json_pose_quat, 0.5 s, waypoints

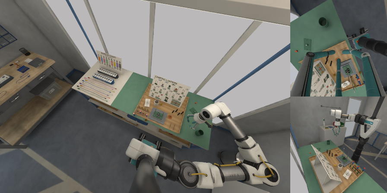R 381 -258 279, 0 0 -100, -57 82 0, 28, tips 0 -20 200, 18 11 200, -18 11 200. Base. Camera 35 17 1135, 43 20 -88, 42 -91 -1
{"arm": {"position": [0.381, -0.258, 0.279], "rotation": [0.001, -0.300, 0.954, 0.002], "gripper": 0.028, "thumb": [0.000, -0.020, 0.200], "index": [0.018, 0.011, 0.200], "middle": [-0.018, 0.011, 0.200]}, "base": [0.000, 0.000, 0.000]}

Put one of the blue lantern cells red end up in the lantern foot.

{"arm": {"position": [0.379, -0.239, 0.291], "rotation": [0.000, -0.319, 0.948, 0.003]}}
